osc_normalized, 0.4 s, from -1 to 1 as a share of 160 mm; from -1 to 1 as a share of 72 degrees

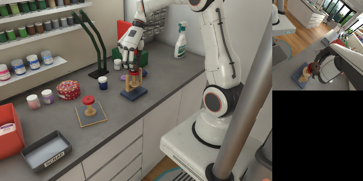R 557 8 186, 0 0 -100, -33 95 0, 39, tips 23 37 176, 33 97 178, 8 96 177, -15 61 80, -31 59 72. Base. Camera -167 607 687, 62 -53 -58, -64 -76 0

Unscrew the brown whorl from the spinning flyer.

[-0.005, 0.006, 0.000, 0.001, -0.001, -0.229, 0.35, -0.004, -0.107, 0.023, 0.003, 0.062, 0.010, -0.001, 0.056, 0.013, 0.000, 0.000, 0.000, 0.000, 0.000, 0.000, 0.000, 0.000, 0.000]
